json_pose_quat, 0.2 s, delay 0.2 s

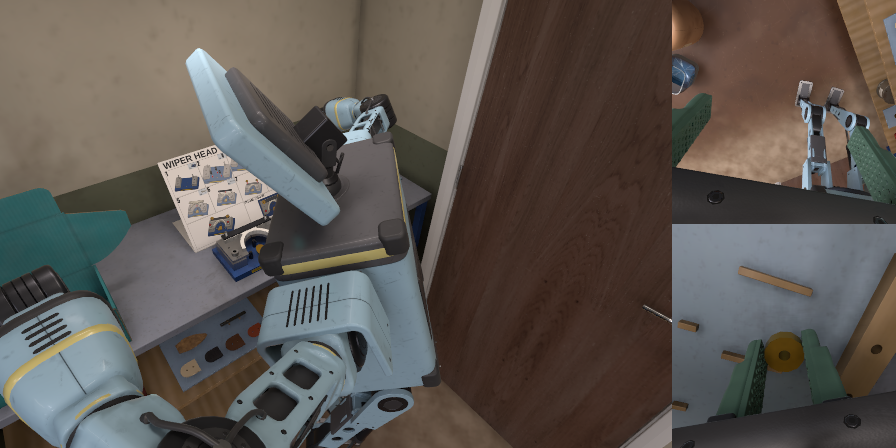R 121 -779 909, 0 1 -100, 95 -32 0, 29. L 384 340 1185, 0 0 -100, 0 -100 0, 110. Base. Camera 31 621 1770, 1 -77 -64, -100 -4 3
{"right": {"position": [0.121, -0.779, 0.909], "rotation": [0.002, -0.812, -0.584, -0.002], "gripper": 0.029}, "left": {"position": [0.384, 0.340, 1.185], "rotation": [0.000, -1.000, 0.000, 0.000], "gripper": 0.110}, "base": [0.000, 0.000, 0.000]}

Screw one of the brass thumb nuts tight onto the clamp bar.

{"right": {"position": [0.125, -0.733, 0.977], "rotation": [0.004, -0.742, -0.671, -0.004], "gripper": 0.001}}
